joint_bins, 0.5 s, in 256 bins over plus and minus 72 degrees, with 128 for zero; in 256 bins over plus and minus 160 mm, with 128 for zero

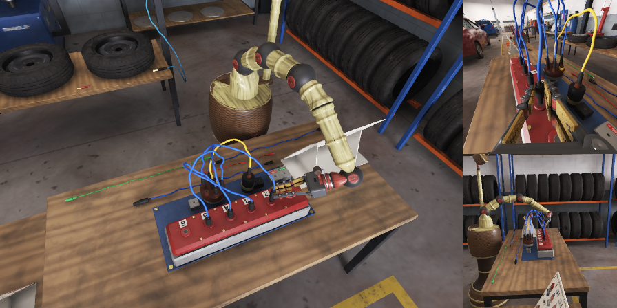R joints -1 56 19 50 -57 98 -46, 695 -217 179, -41 -84 -35, -90 44 0, 20. Torso joints 222. Base. Camera 1117 -653 1059, -58 31 -75, 46 89 1

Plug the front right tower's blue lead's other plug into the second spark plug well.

128 130 128 127 128 127 129 0 128 128 128 128
